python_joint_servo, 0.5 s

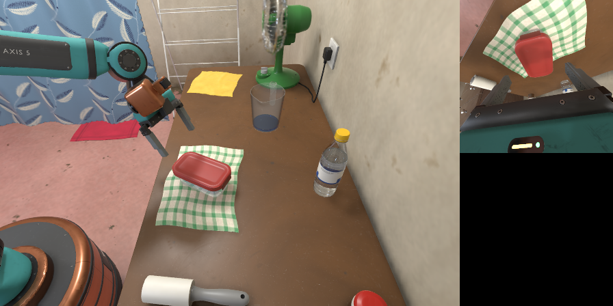R joints -28 2 107 -27 58 68, 685 240 157, 41 -21 -89, 46 89 0, 110. Camera 865 -279 601, -5 72 -70, 100 2 -5
arm.servo_j([-0.495, 0.041, 1.859, -0.471, 1.008, 1.185])
arm.gripper.move(0.110)

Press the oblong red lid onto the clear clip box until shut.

arm.servo_j([-0.498, 0.039, 1.857, -0.467, 1.016, 1.184])
